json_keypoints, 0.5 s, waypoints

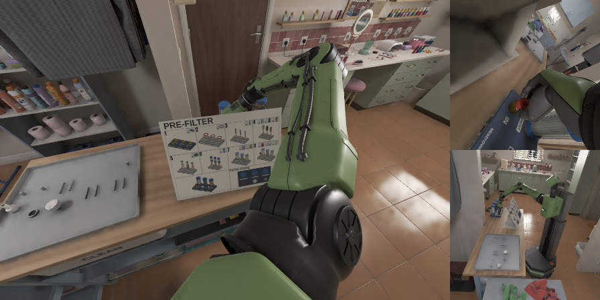R 475 -514 78, 22 -8 -97, 47 88 4, 22, tips 15 28 124, 23 65 125, 6 66 125, -10 43 56. Base. Head -49 48. Camera 102 -59 562, 44 -50 -75, -75 -66 0
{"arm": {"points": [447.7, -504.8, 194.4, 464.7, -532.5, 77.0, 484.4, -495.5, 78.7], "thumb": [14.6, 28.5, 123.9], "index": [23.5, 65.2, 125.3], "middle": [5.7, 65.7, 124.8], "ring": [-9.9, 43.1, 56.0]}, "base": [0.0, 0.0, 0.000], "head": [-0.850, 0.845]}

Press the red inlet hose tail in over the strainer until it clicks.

{"arm": {"points": [447.6, -501.7, 188.7, 467.2, -523.3, 71.6, 480.5, -500.9, 72.6], "thumb": [19.3, 63.5, 108.9], "index": [20.5, 45.2, 118.3], "middle": [5.7, 48.8, 117.8], "ring": [-9.8, 42.7, 56.0]}, "head": [-0.849, 0.845]}
